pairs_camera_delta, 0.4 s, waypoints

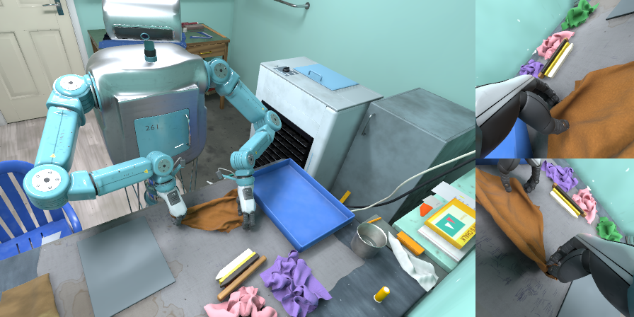R -216 201 939, -25 59 77, 56 73 -38, 0, tips 14 46 121, 22 53 125, 4 52 124. L 19 223 988, -10 77 62, -34 -62 71, 44, tips 15 -17 124, 21 -76 126, 4 -77 126. Base. Camera 814, 9 -77 -64

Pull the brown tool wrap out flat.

R: position x=+0 y=+0 z=+0 thumb thumb_x=+4 thumb_y=+16 thumb_z=-8 index index_x=-3 index_y=-16 index_z=-7 middle middle_x=+0 middle_y=-5 middle_z=-3 | L: position x=+0 y=+1 z=+2 rotation rx=-0.1 ry=+0.2 rz=+0.1 grip=-11 thumb thumb_x=+0 thumb_y=-4 thumb_z=-1 index index_x=+0 index_y=+3 index_z=-1 middle middle_x=+0 middle_y=+2 middle_z=-1 | base forward=+0 left=+0 turn_left=+0.0
